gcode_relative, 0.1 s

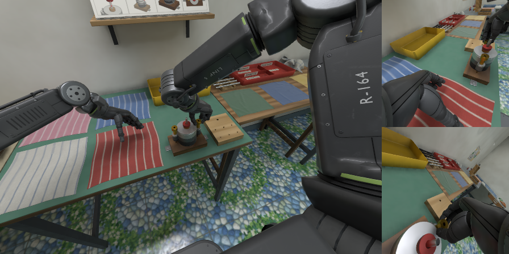R 485 -186 109, 0 0 -100, 32 -95 0, 14, tips 13 26 104, 20 53 105, 4 52 105, -9 36 47, -18 35 43. L 536 51 84, -52 -23 -83, -72 63 28, 81, tips 13 10 103, 18 -89 104, 3 -90 105, -11 -90 102, -24 -88 86. Base. Head -20 45. Camera 130 -28 468, 66 -24 -71, -34 -94 0

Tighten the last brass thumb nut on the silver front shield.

T1 G91 G1 X0.0 Y0.0 Z0.0 A0.0 B0.0 C0.0 S12.8
T1 M100 (thumb) -1.6 -18.0 6.1
T1 M100 (index) 1.7 9.9 3.2
T1 M100 (middle) -0.1 8.3 3.7
